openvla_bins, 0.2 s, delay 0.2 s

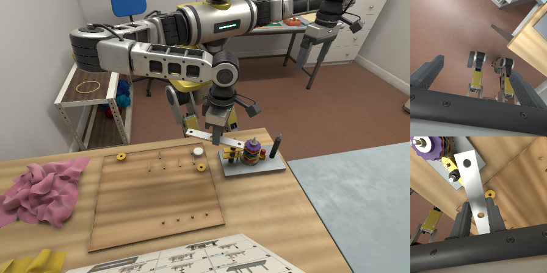R 36 2 599, -3 71 70, -31 66 -68, 25. L 363 -259 719, -2 71 71, -84 37 -40, 110. Base. Camera 571, 2 -71 -71

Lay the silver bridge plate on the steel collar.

171 122 135 127 112 112 1 128 128 128 128 128 128 255 128 128 128
